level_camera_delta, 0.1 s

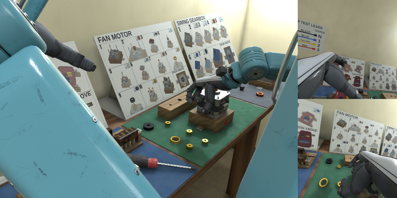R 144 397 757, -40 90 -17, -38 0 92, 24, tips 17 20 107, 17 74 107, 7 44 74. L -130 112 371, 33 50 80, 89 13 -44, 96, tips 15 12 123, 21 -106 124, 4 -106 125. Base. Camera 484, 1 43 90, 100 -2 0

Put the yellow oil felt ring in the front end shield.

R475534474501517499499t500500500i499500500m500500500 L500500500500500500500 B500500500
